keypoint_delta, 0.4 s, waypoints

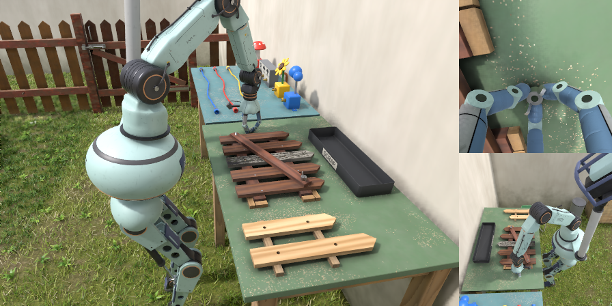R 89 652 1301, 0 100 0, 49 0 87, 14, tips 0 -16 146, 13 7 145, -12 7 145. Base. Camera 673, 0 51 86, 100 0 0

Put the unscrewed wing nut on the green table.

R500508500506499511492499487t500511495i493490495m506493496 B500500500
